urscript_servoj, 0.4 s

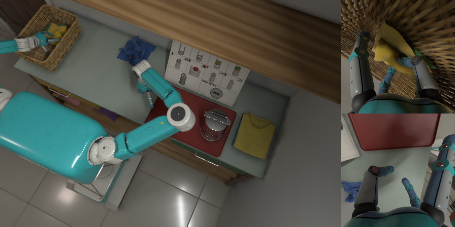R joints 100 71 -89 117 104 -79 -65, 414 -245 149, 1 -1 -100, -64 77 -1, 29, tips 0 -21 123, 96 0 109, 0 21 123, -96 0 109. L joints 56 91 -78 108 -150 28 -96, 543 470 49, 76 0 -64, -64 -14 -76, 0, tips 0 7 121, 76 0 122, 0 -3 120, -76 0 122. Torso joints 379. Base. Camera -44 -583 1330, 31 14 -94, 40 -92 0
servoj([1.7505, 1.2316, -1.5546, 2.0398, 1.8159, -1.3750, -1.1421]) # right
rq_move(197) # right
set_thumb([0.000, -0.021, 0.123]) # right
set_index([0.096, 0.000, 0.109]) # right
set_middle([0.000, 0.021, 0.123]) # right
set_ring([-0.096, 0.000, 0.109]) # right
servoj([0.9719, 1.5814, -1.3599, 1.8900, -2.6163, 0.4899, -1.6807]) # left
rq_move(255) # left
set_thumb([0.000, 0.007, 0.121]) # left
set_index([0.076, 0.000, 0.122]) # left
set_middle([0.000, -0.003, 0.120]) # left
set_ring([-0.076, 0.000, 0.122]) # left
set_torso([0.379])
set_base([0.000, 0.000, 0.0000])

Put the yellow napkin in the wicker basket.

set_middle([0.000, 0.022, 0.123]) # right
servoj([0.9075, 1.5714, -1.3170, 1.8967, -2.7313, 0.4900, -1.5947]) # left
set_thumb([0.000, -0.013, 0.105]) # left
set_middle([0.000, 0.024, 0.093]) # left
